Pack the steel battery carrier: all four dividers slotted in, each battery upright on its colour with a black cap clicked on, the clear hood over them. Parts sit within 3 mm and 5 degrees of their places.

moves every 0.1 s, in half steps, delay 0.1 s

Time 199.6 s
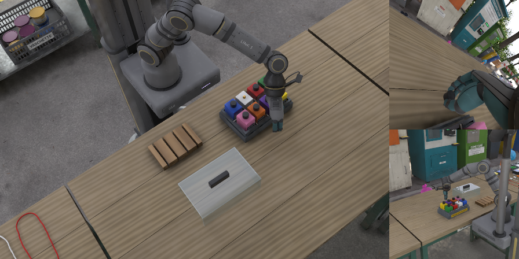C558 R539800436500600499491499400015t513525604i520554605m505552605e471717488

R441430564t501510498i499495499
R423462584
R414486593
R414510591
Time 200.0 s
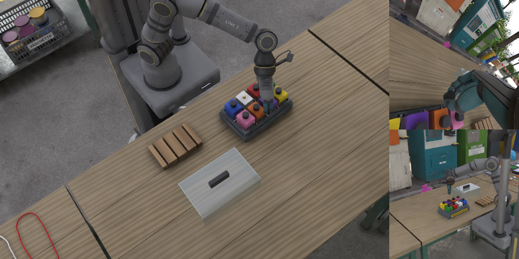C558 R530783447500600499491499400015t513526604i520554605m505552605e458710496

R424524582
R443534558
R464536537
R482528518
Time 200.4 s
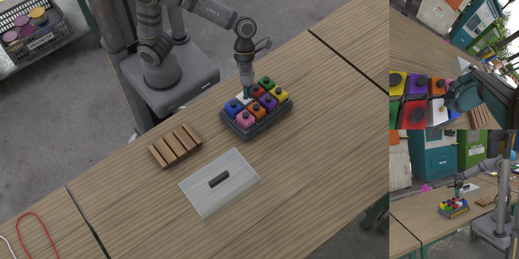C558 R516786462501600499491499400015t513526604i520554605m505552605e446707505

hold
R498504499
R499500498
hold
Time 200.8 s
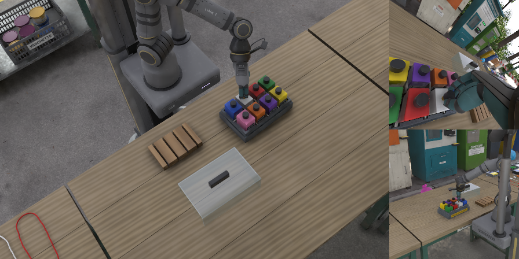C558 R514790464500600500491500400015t513526604i520554605m505552605e445707505

hold
R501508498
R501516496
R501522496
R499520498
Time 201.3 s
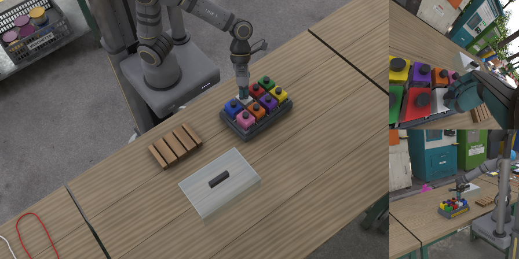C558 R514791464500600500491500400015t513526604i520554605m505552605e446707505

hold
hold
R501502498
hold
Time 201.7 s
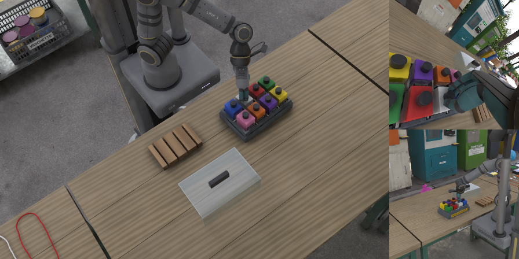C558 R514793464500600500491500400015t513526604i520554605m505552605e447707504

R501500498
Rt500507498i500496499m500497499
Rt500502500i500499500m500499500
Rt500499500i500501500m500501500
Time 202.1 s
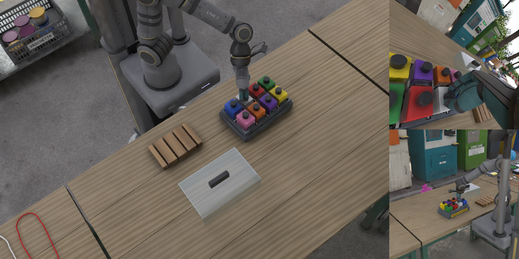C558 R514793464500600500491500400015t513526604i520554605m505552605e447707504

Rt500499500i500502500m500501500
Rt500498500i500502500m500502500
Rt500498500i500503500m500502500
Rt500495500i500505500m500506500
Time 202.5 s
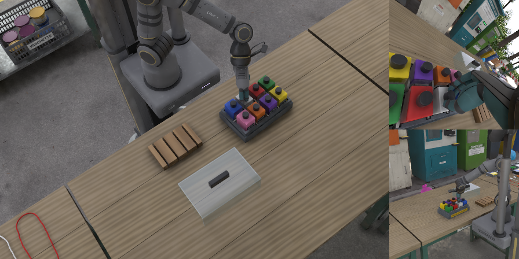C558 R514793464500600500491500400019t513524605i520556605m505554605e447707504

Rt500494500i500505500m500507500
hold
hold
hold
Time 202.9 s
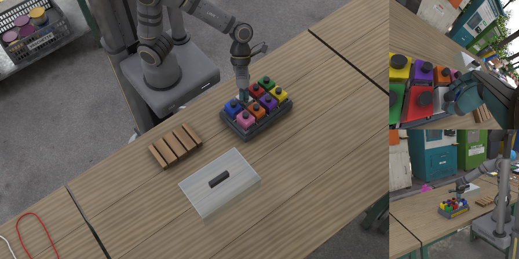C558 R514793464500600500491500400031t513518605i520561605m505562605e447707504

hold
R499496498
R499484498
R499468498
R501460498
R500460500
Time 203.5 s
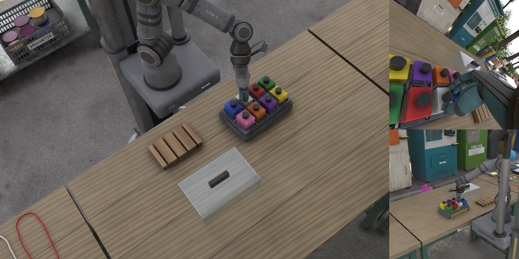C558 R514791464500600500491500400032t513517605i520561605m505562605e446707505

R498474499
hold
R499498498
hold
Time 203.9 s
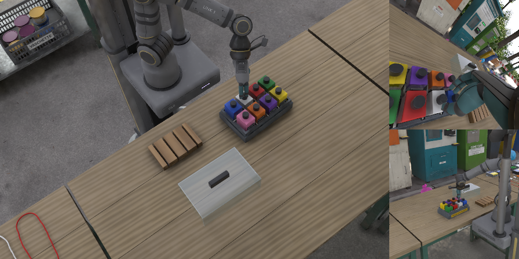C558 R514786464500600500491500400032t513517605i520561605m505562605e443707506

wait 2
Ri500501500
Rt513505500i501509500m500504501
Rt533521494i502528496m500522503
Rt542539481i502543488m499543497
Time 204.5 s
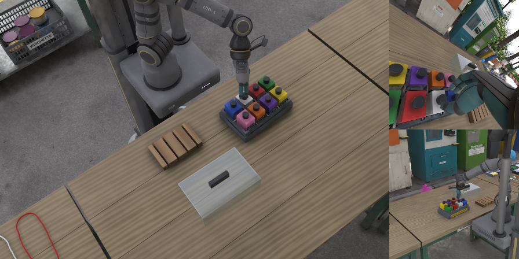C558 R514786464500600500491500400034t520519605i521567606m505564606e444707506

Rt531551468i501546478m498554485
Rt503553462i500532480m498543479
Rt488537473i500516487m499521487
Rt490517487i500503497m500509492
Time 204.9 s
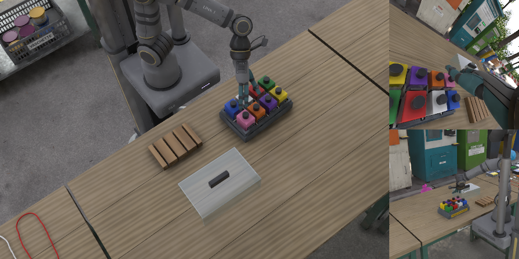C558 R514786464500600500491500400031t558576570i522617585m504622593e444707506

Rt494502500i497490509m500497502
Rt498489508i492467522m499467515
Rt492477511i493441522m500427504
Rt483467507i496435511m501422474
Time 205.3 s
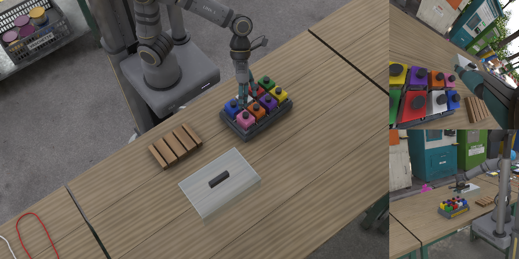C558 R514786464500600500491500400010t547580569i517600599m503605601e444707506

Rt473462496i499455502m502448458
Rt480473494
Rt487483497i500493498
Rt494495499
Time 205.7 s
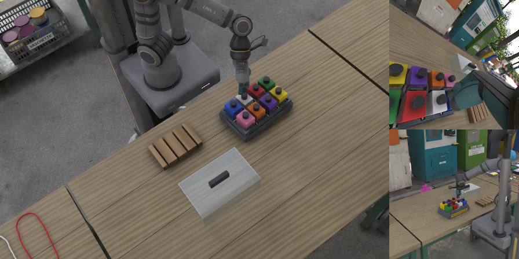C558 R514786464500600500491500400000t525544570i514544606m505538566e444707506

R501502498t497498499
R499514498t498499499
R496528499t499499499
R494536500t499499499
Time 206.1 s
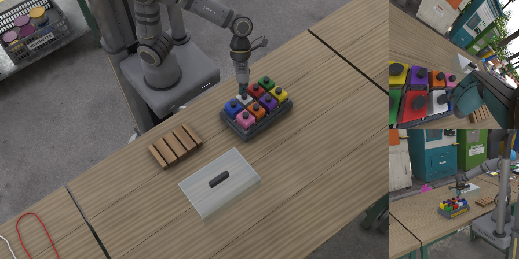C558 R514787464500600500491500400000t519538568i514540605m505537563e444707506

R496534501
R496528501
R495532503
R498532506
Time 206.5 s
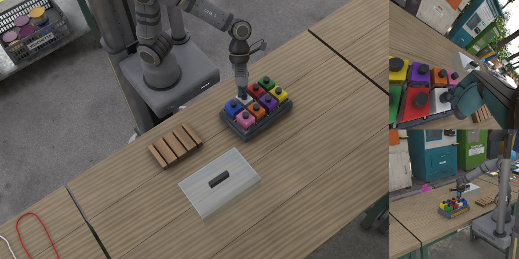C558 R513791464501600499491499400000t518537567i515538604m505537563e445707505

R502532509
R505532506i499505502
R508532502i499505502
R503532497i499503501
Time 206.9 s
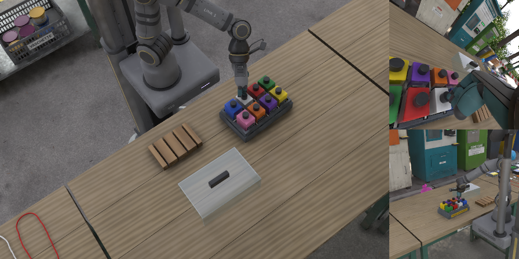C558 R513791464502600498491498400000t518537568i515539604m505537563e445707505

R499532496
R498532499i499504501
R498530506i499506502
R500530508i499508503
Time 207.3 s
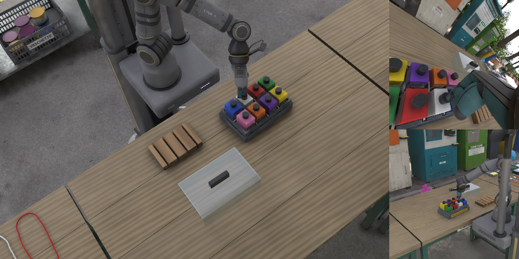C558 R513791463502600499491499400000t518536568i515536603m505537563e445707505

Ri498509503
hold
Ri499507502
Ri499508502
R499530504
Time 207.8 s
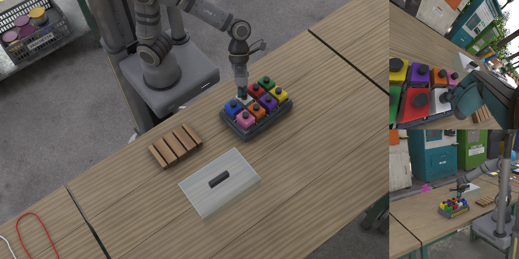C558 R513791464502600498491499400000t518537568i515538604m505537563e445707505

R500518506i499508503
R502502507i498511504
R507484511i499507503
R517470513i499507502
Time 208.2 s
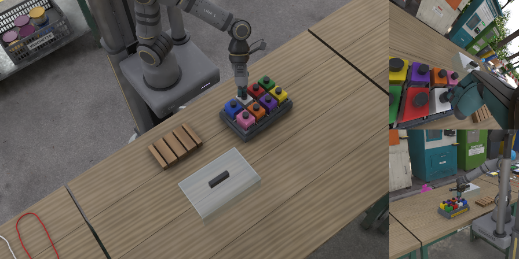C558 R513790464501600499491499400000t518537567i515541605m505537563e445707505

R538470526i500501500
R551484538i500495499
R552506536
R538518526
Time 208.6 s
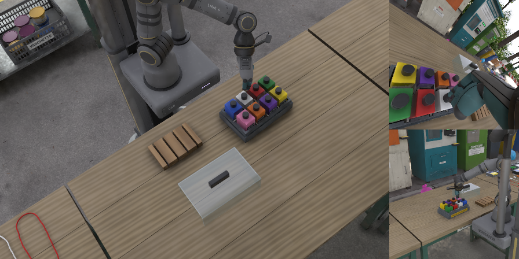C558 R519786469500600500491500400000t518537567i514545606m505537563e447707505

R519522512i500498499
R507520504
R500520500i500499500
R498524499
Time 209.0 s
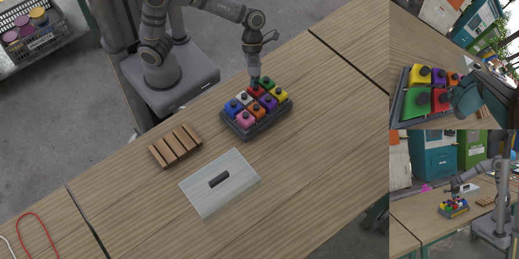C558 R524789472500600500491500400000t518537567i514541605m505537563e453708503

R496528501i500502501
R494532505i500501500
R496532507i500502501
R502532509i499503501
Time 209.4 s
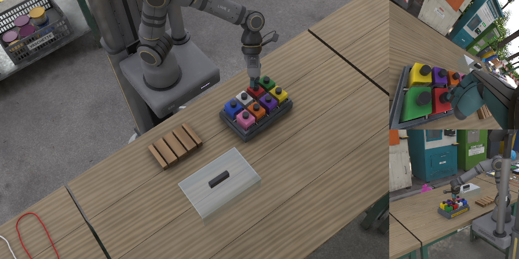C558 R524791472501600499491499400000t518537567i515538604m505537563e453708502

R506532508
R508532502i499503501
R503532497
R500532494
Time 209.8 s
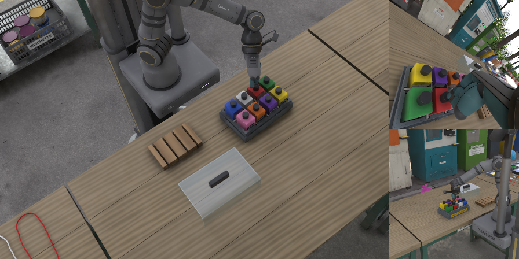C558 R524791472501600498491498400000t518537567i515539604m505537563e454708502

R498532499
R498530506
R499530510
Ri499506502
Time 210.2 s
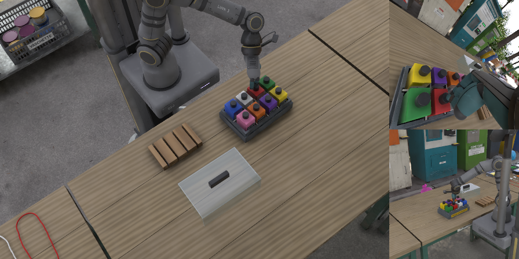C558 R524791471502600499491499400000t518537567i515536603m505537563e454708502

Ri499507502
hold
Ri499507502
R499528504
R499516504i499508502
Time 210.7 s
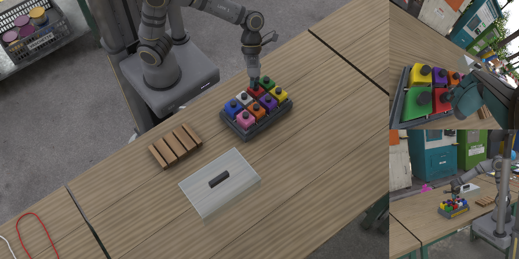C558 R524791472502600498491499400000t518537568i515538604m505537563e454708502

R501502504
R506484508i499506502
R516468511i499506502
R533468522i499503501
